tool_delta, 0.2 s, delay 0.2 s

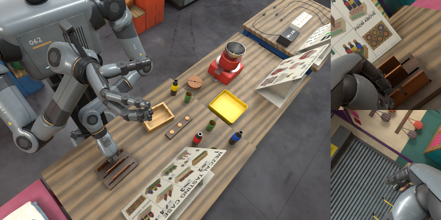R -15 328 257, 99 -14 3, 3 0 -100, 96, tips 17 -13 122, 29 106 123, 6 107 125, -18 107 121. L -179 918 285, 3 100 -6, -68 7 73, 0, tips 16 -41 123, 24 -55 124, 6 -55 124, -13 -40 65. Camera 979, 7 86 51, 100 -8 0

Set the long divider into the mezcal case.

R500500500500500500500 L499499480t506466481i498519491m500516490r500500497
